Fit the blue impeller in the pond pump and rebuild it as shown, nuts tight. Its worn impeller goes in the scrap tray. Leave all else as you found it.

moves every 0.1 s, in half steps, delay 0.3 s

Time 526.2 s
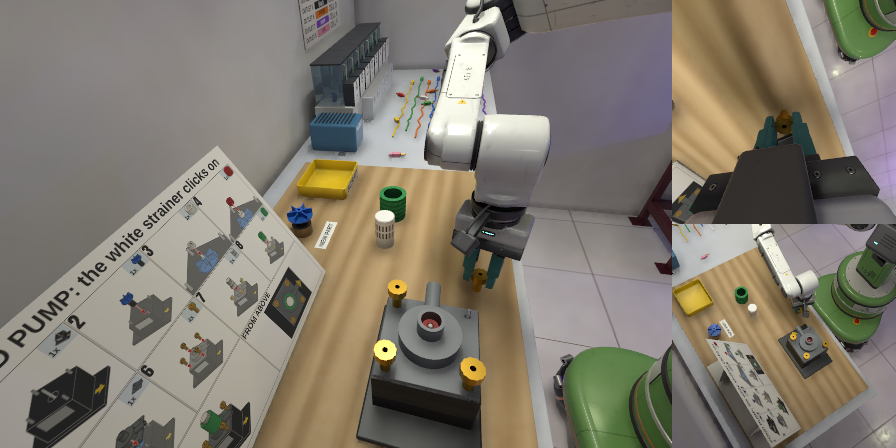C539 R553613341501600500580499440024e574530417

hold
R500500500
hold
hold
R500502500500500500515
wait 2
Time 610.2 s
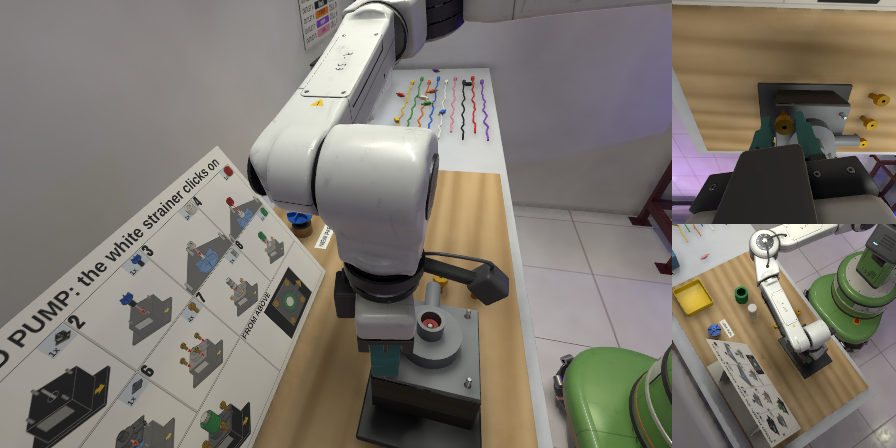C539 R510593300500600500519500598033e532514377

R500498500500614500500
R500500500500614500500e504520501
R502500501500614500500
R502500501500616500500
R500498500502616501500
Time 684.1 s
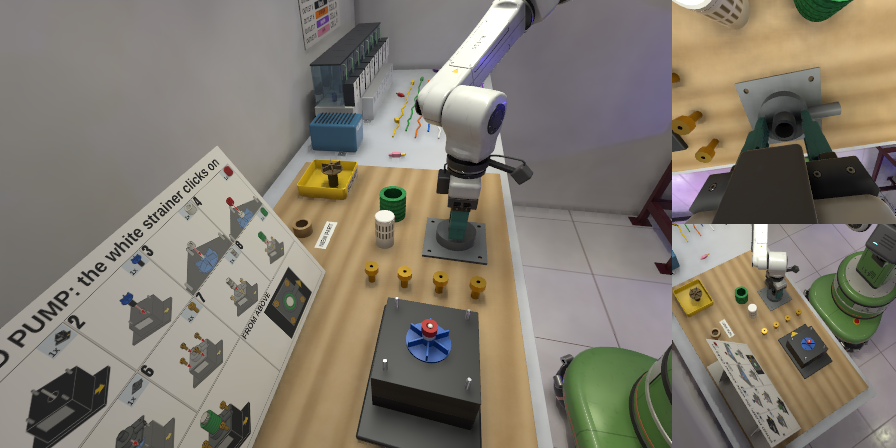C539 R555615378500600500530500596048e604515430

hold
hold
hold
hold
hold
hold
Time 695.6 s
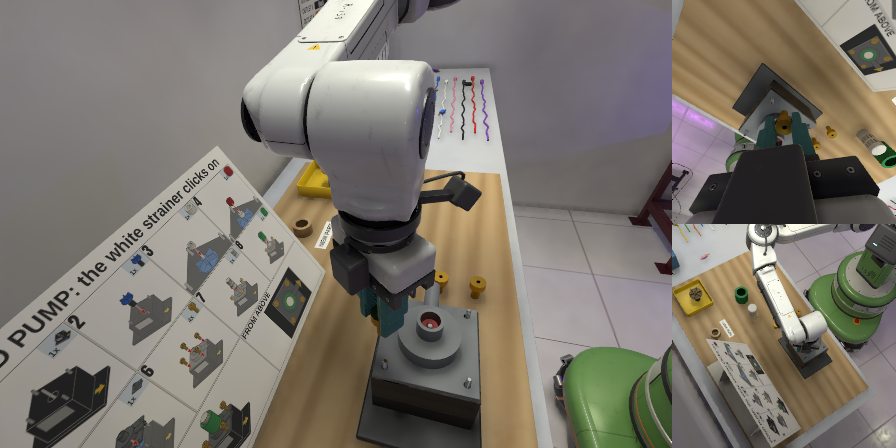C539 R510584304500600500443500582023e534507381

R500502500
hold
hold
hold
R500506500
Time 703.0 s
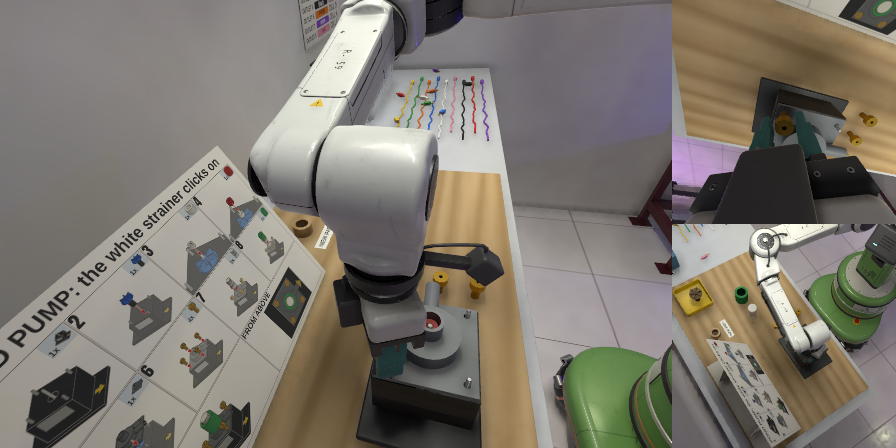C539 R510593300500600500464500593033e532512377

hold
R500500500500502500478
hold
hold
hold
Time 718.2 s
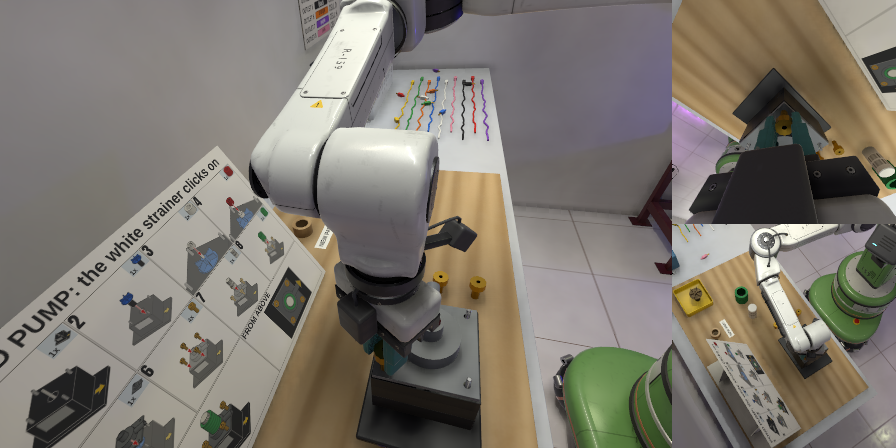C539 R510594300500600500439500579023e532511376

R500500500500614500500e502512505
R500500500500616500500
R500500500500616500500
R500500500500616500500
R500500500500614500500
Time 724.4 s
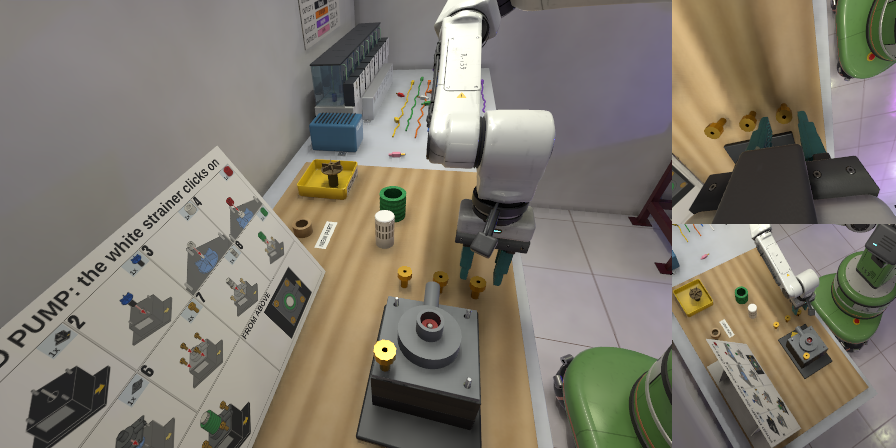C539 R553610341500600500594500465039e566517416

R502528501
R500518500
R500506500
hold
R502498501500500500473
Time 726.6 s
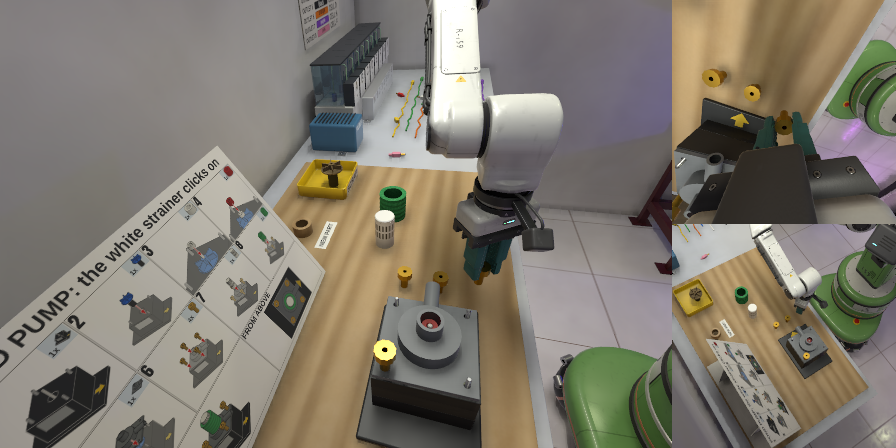C539 R551602338500600500589500545025e556499408

R479458463500396500500
R478462460500394500500
R477466458500394500500
R476470455500394500500
R474476455500396500500
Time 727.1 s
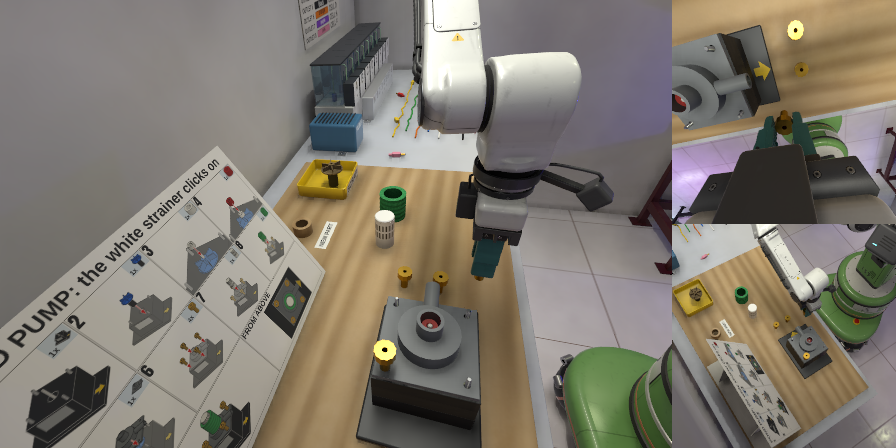C539 R547591330500600500524500597025e550486399

R474482455500400500500
R479494463500416500500
R486504474500438500500
R492512487500466500500
R498514495
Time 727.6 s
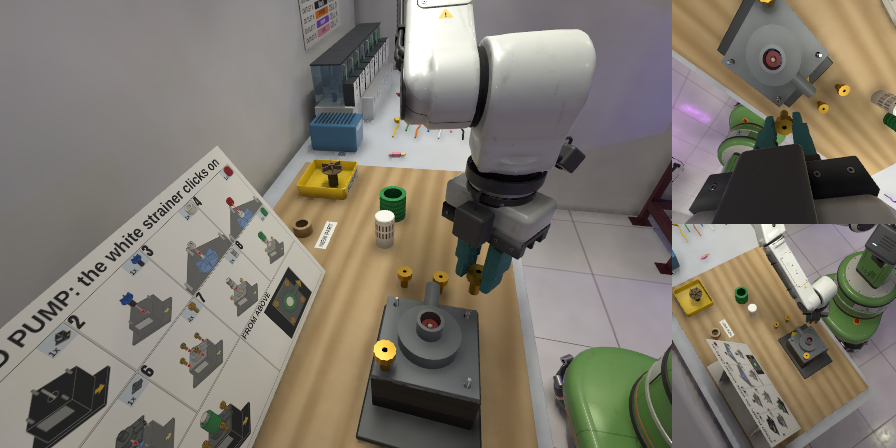C539 R540585318500600500437500577025e543481389

R502510501
hold
hold
hold
R500506500
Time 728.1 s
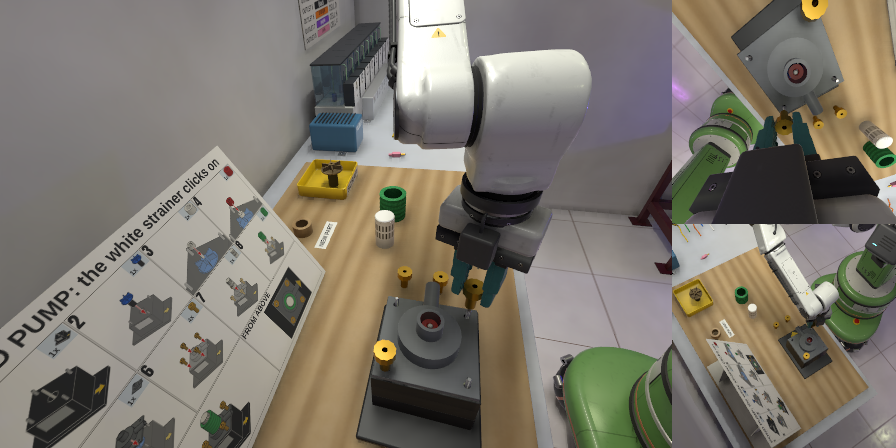C539 R539587316500600500422500562025e540484385

R500512500
R500518500
R500518500
R501518498
R500516500
R500510500
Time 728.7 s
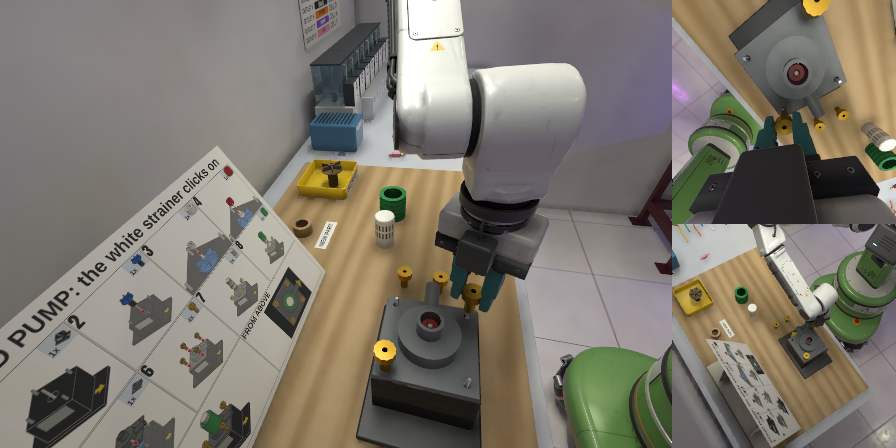C539 R539591316500600500422500562025e539487385

hold
hold
R500504500499546502500
R500504500499592502500
R500504500500614500500
R500504500500616500500
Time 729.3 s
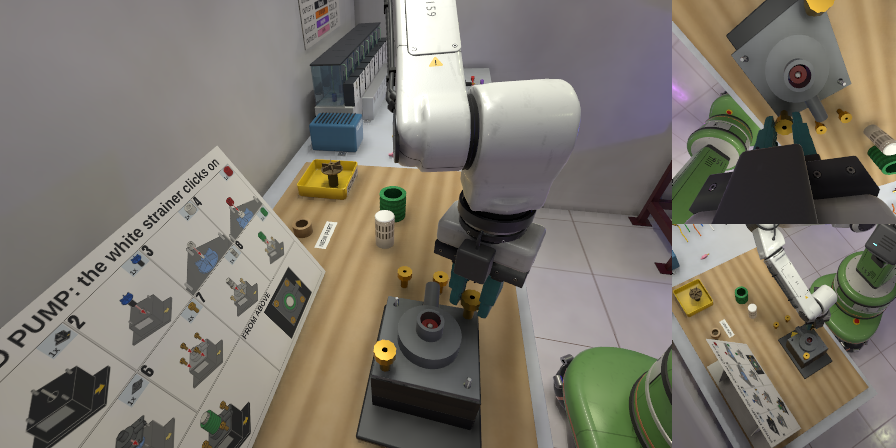C539 R539593316500600500424500564025e538489385

R500504500500616500500
R500504500500616500500
R500504500499616502500
R500504500500616500500
R500504500500618500500
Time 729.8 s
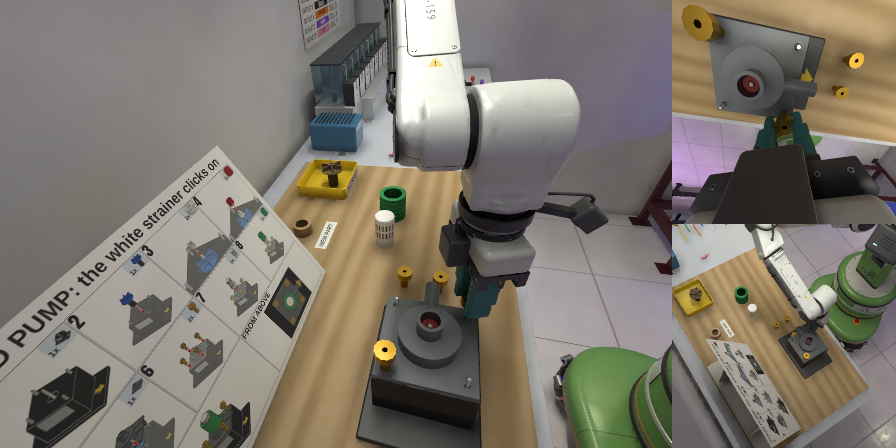C539 R539593316500600500514500599025e539492387

R500504500499618502500
R500504500500616500500
R501504498500616500500
R501504498499616502500
R500504500499616502500
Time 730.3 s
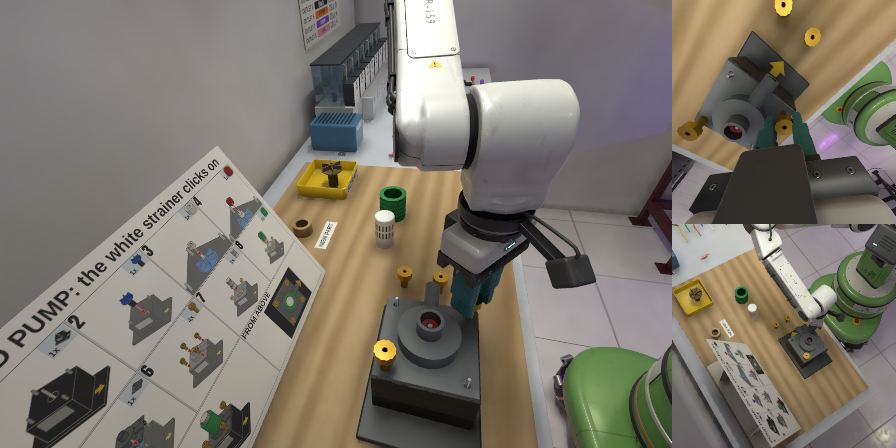C539 R539593316500600500593500538025e540496389

R498504499500616500500
R498504499500616500500
R498504499499616502500
R498504499499618502500
R498504499499618502500
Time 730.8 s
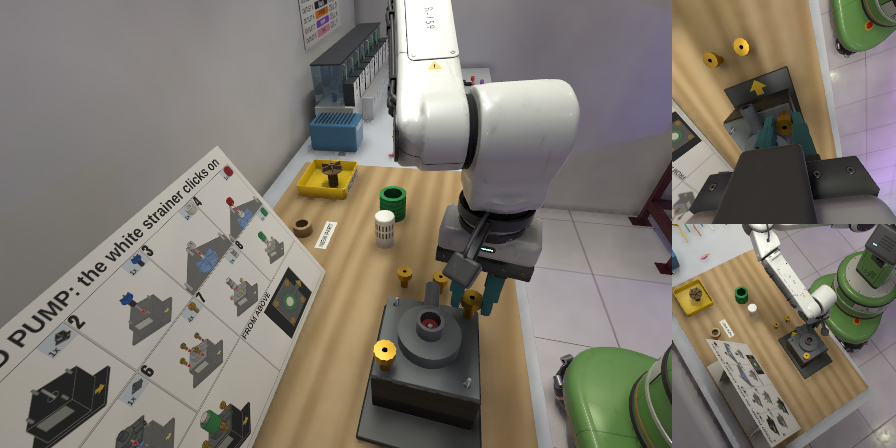C539 R539593316501600500579500439025e541500391

R498504499500616500500
R498504499500616500500
R498504499500616500500
R498504499500616500500
R498504499500610500500
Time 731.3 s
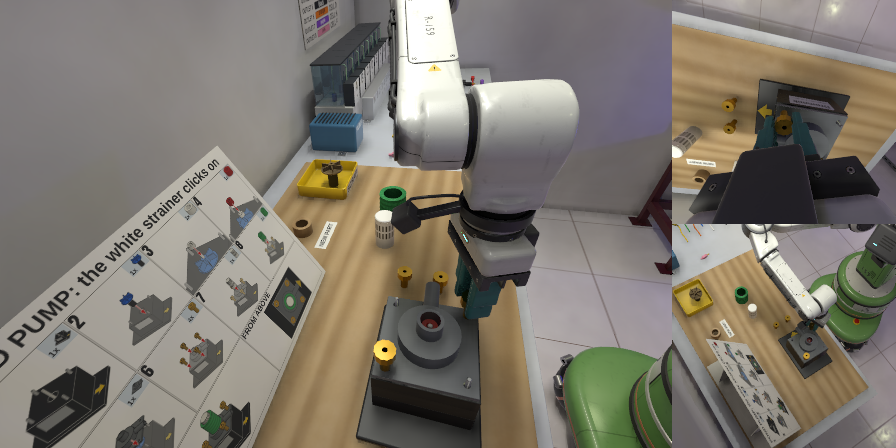C539 R539593316500600500488500401025e542506393

R498504499500572500500
hold
hold
hold
R500504500500502500510
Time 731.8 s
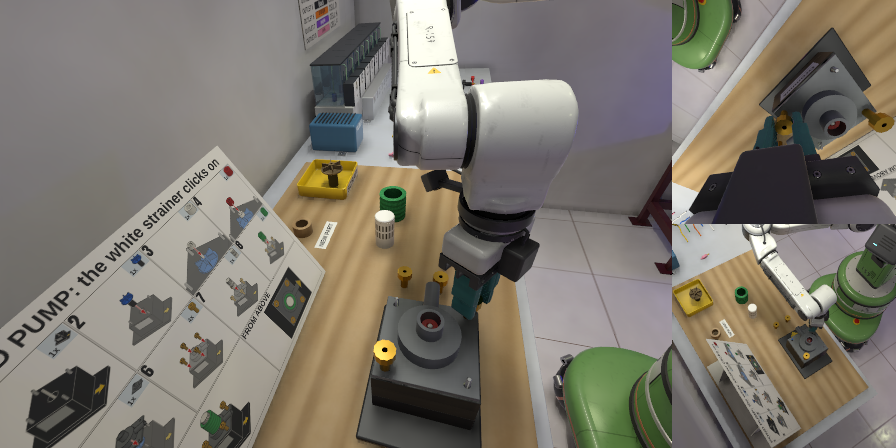C539 R539593316500600500419500441025e543510395

R500504500500502500508
hold
hold
hold
R500498500
R500498500500474500500
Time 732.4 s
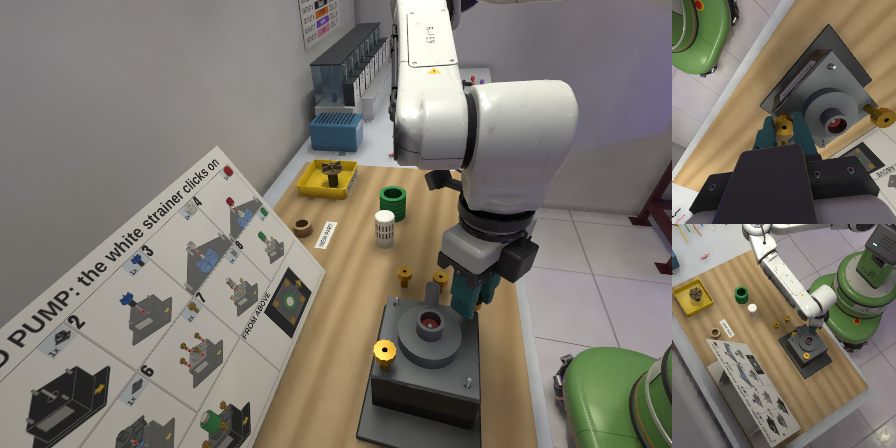C539 R539593316500600500418500443031e543511395

R500498500500430500500
R500500500500398500500
R499500502500388500500
R500498500500386500500
R500498500500384500500
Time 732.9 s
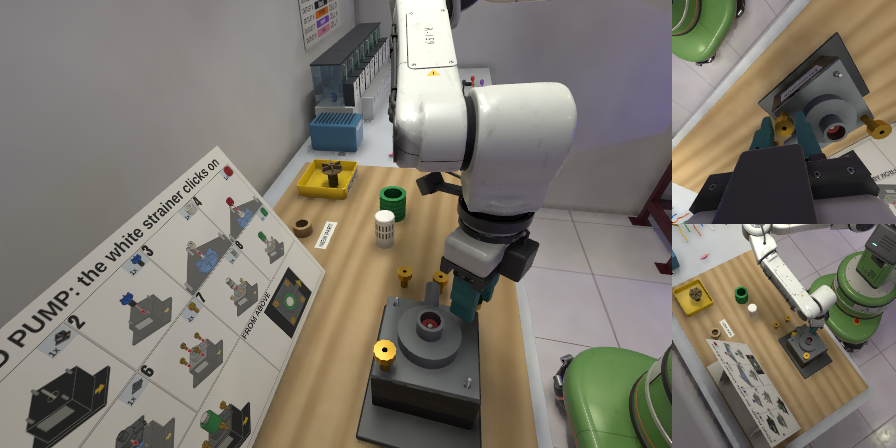C539 R539593316500600500433500426033e543509394

R501498498500384500500
R500500500500386500500
R500500500500386500500
R500500500500386500500
R500498500498384499500
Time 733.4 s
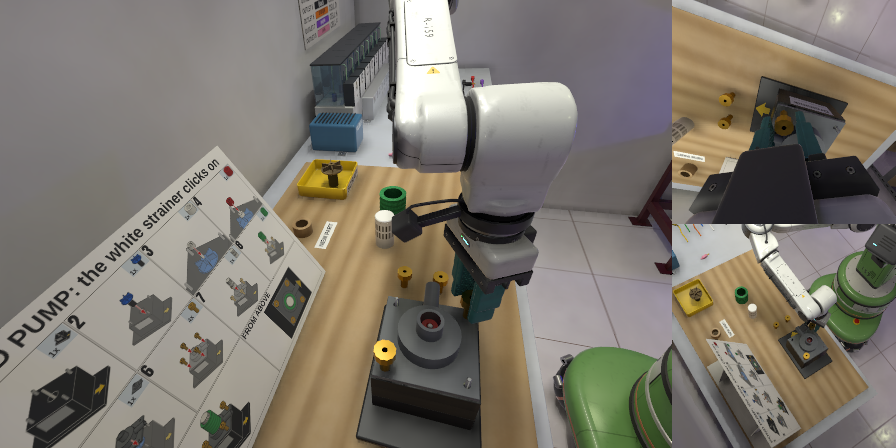C539 R539593316500600500539500408033e541502392

R502498501498384499500e498474493
R500498500500386500500
R500498500500386500500
R500500500500386500500
R500500500500384500500
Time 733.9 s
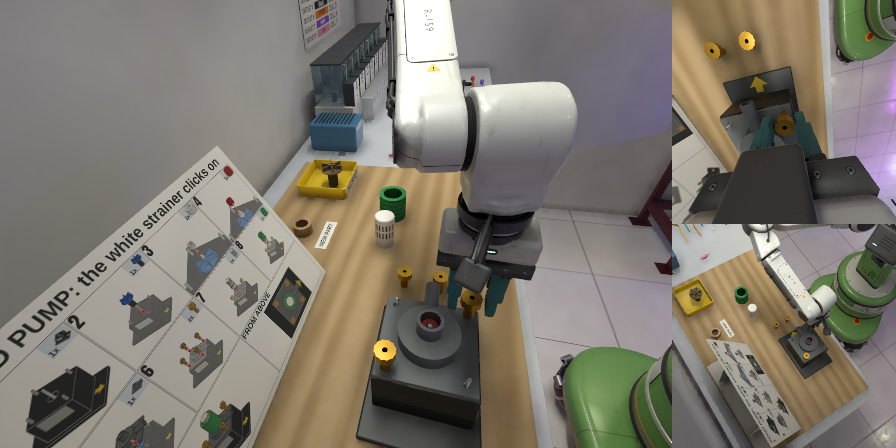C539 R539593316500600500599500487033e540496389

R500500500500384500500
R500498500500386500500
R502498501500386500500
R502500501500386500500
R500500500500386500500
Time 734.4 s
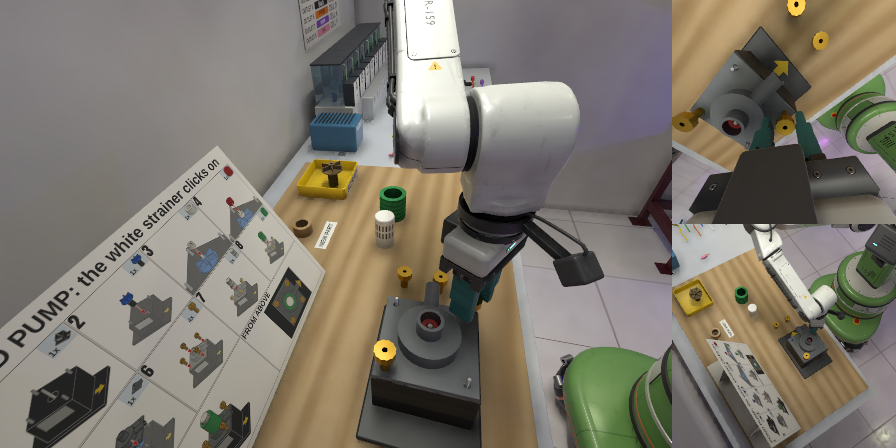C539 R539593316500600500561500579033e539493387

R500498500500384500500
R500498500500384500500
R500500500500386500500
R500500500500410500500
R500500500500454500500
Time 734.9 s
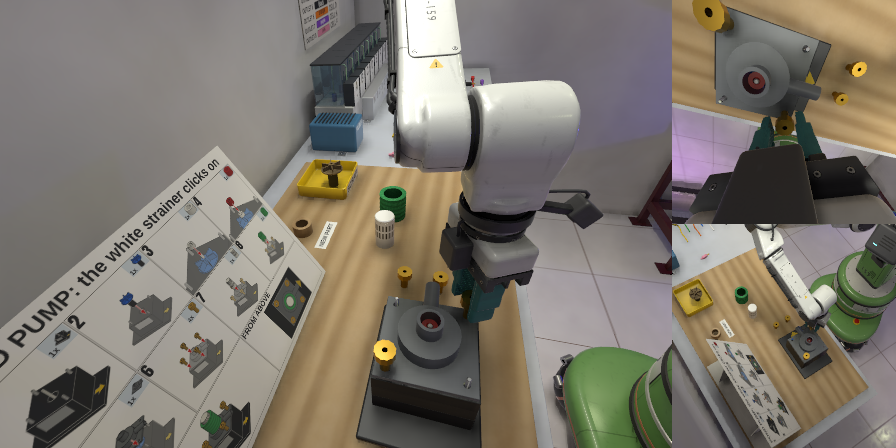C539 R539593316500600500472500596033e539490386

hold
hold
R500498500502500501479
hold
R500498500500500500500
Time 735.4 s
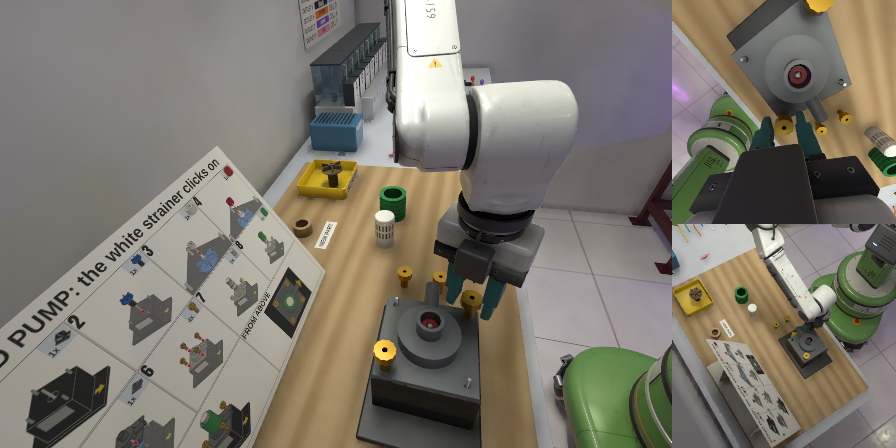C539 R539593316500600500421500562033e539489385

hold
R500500500
hold
R500500500500526500500
R500500500500570500500
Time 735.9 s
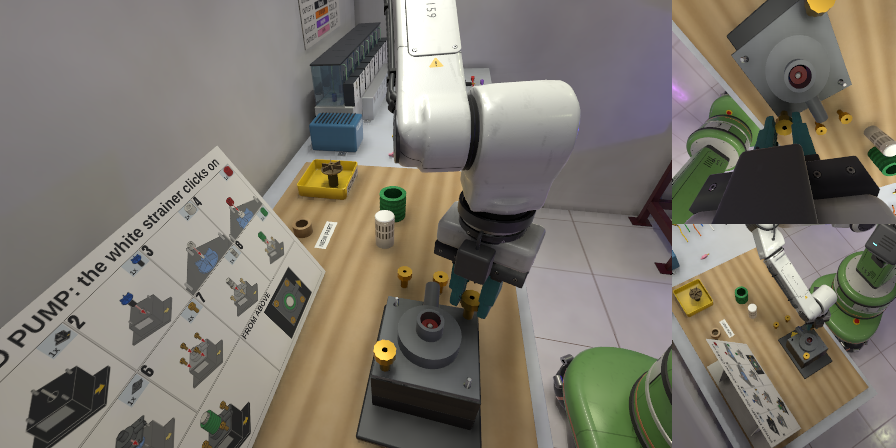C539 R539593316500600500421500562023e538489385

R500500500500602500500
R500500500500612500500
R500500500500614500500
R500500500500616500500
R500500500500616500500
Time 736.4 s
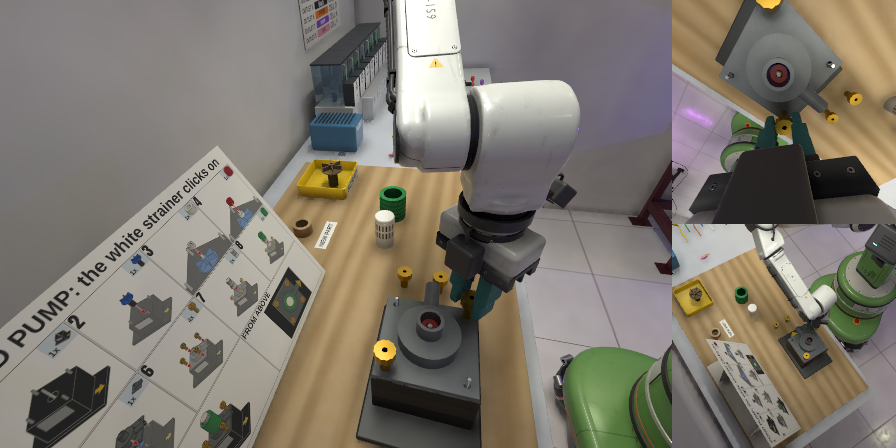C539 R539593316500600500464500593023e539491386

R500500500500614500500
R500500500500614500500
R501500498500616500500
R501500498500616500500
R501500498500614500500
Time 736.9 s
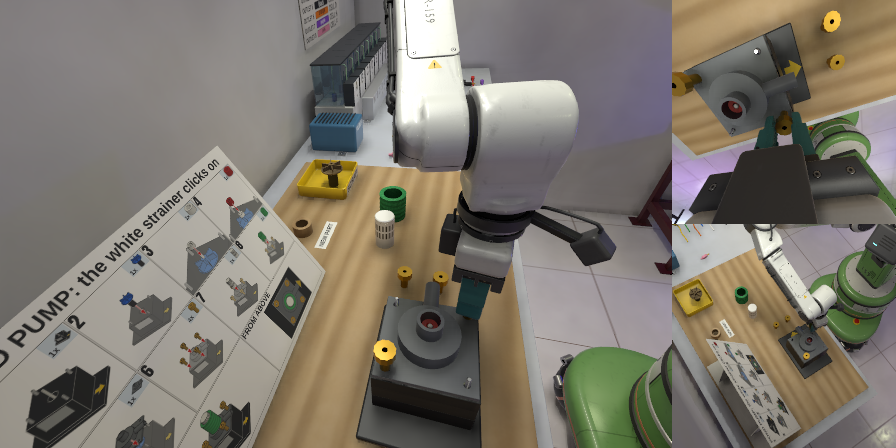C539 R539593316500600500562500579023e539494388

R501500498500614500500
R501500498500616500500
R501500498500616500500
R499500497500614500500
R498500499500614500500
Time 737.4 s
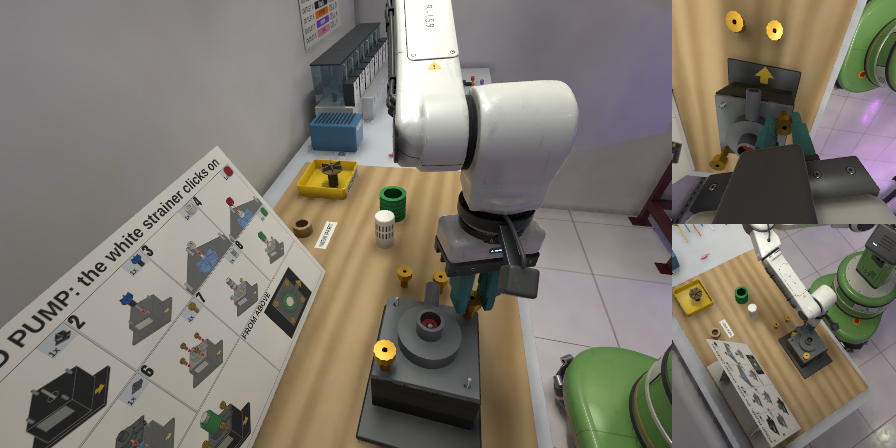C539 R539593316500600500599500486023e540498390

R498500499500614500500
R498500499500616500500
R498500499500616500500
R498500499500614500500
R498500499500614500500
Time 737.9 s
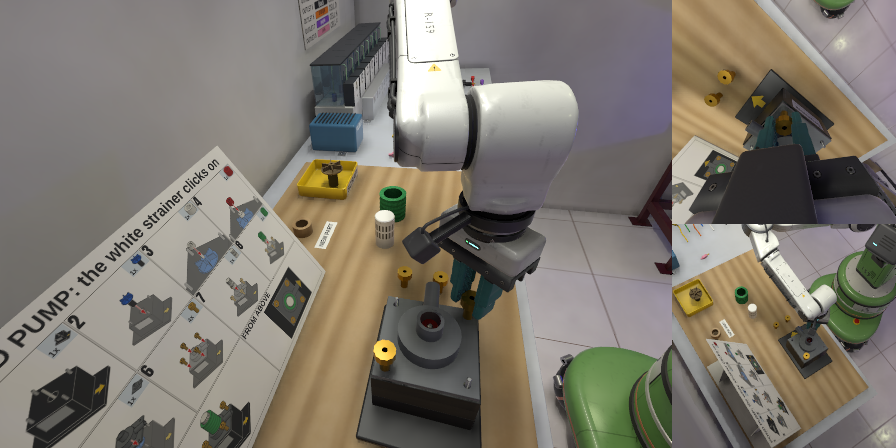C539 R539593316500600500548500412023e541502392

R498500499500616500500e501518503
R498500499500616500500
R498500499500590500500
R498500499500546500500
hold
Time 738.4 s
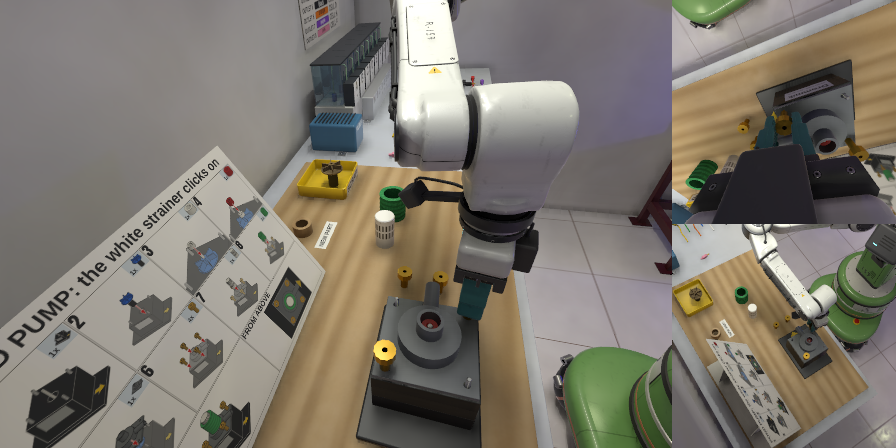C539 R539593316500600500448500415023e542507394

hold
hold
R499500502500498500510
hold
hold
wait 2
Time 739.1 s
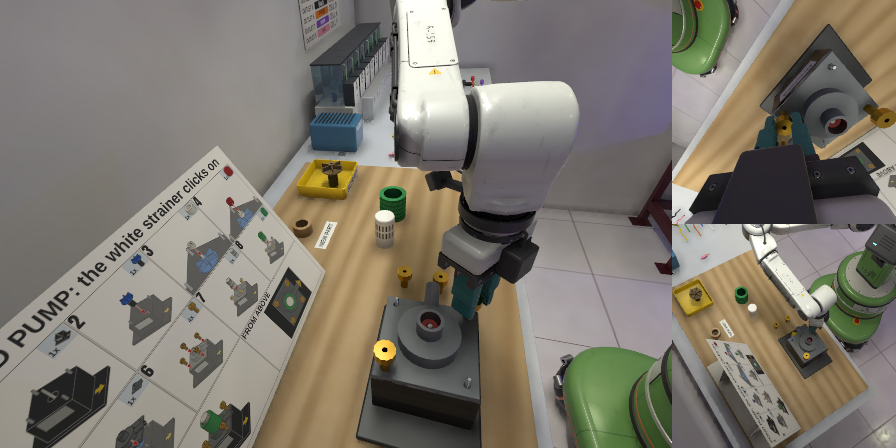C539 R539593316500600500418500443023e543510395

hold
R501498498500476500500
R501498498500432500500
R500500500500398500500
R500500500500386500500
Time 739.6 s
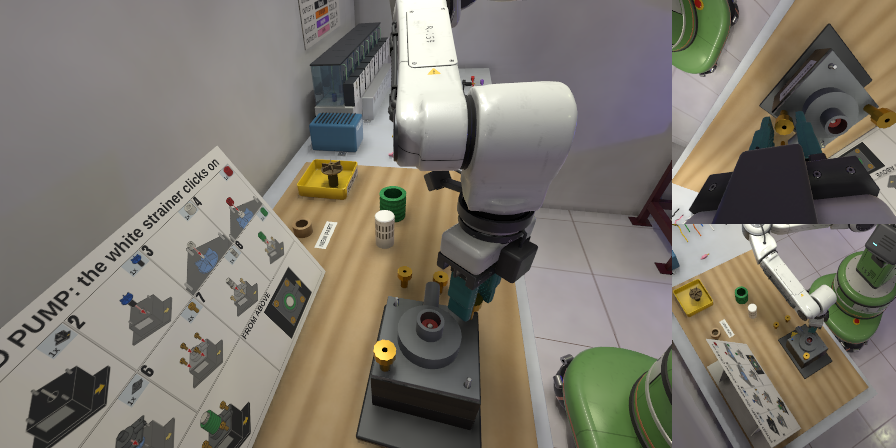C539 R539593316500600500419500441033e543509395

R500500500500386500500
R500498500500386500500
R500500500500384500500
R500500500500384500500
R500500500500386500500
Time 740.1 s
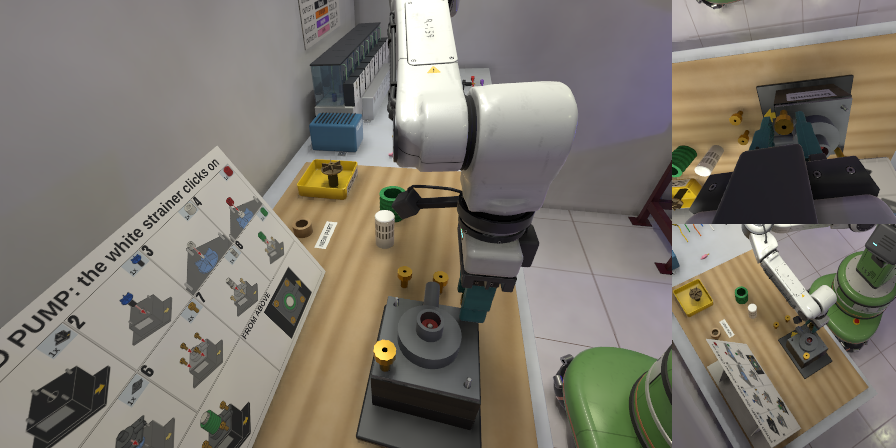C539 R539593316500600500488500401033e541505393

R500498500500386500500
R502498501500384500500
R502500501500384500500
R500500500500386500500
R500500500500386500500
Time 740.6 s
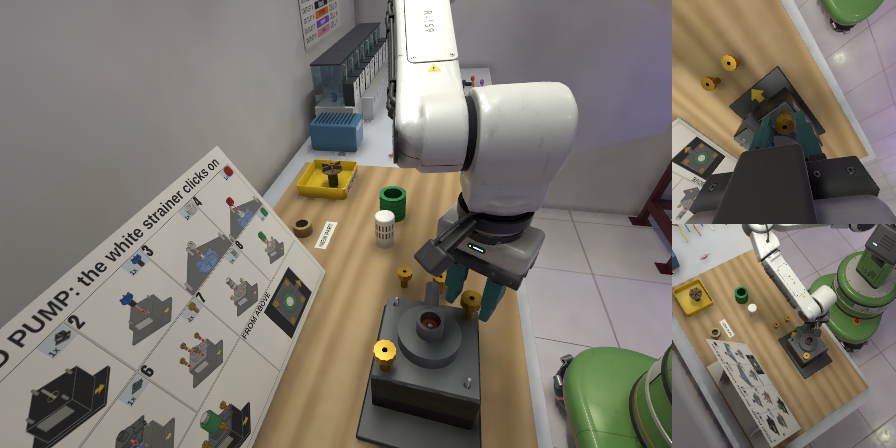C539 R539593316500600500585500448033e540498390

R500498500500386500500
R500498500500386500500
R500500500500384500500
R500500500501384498500
R500498500501386498500
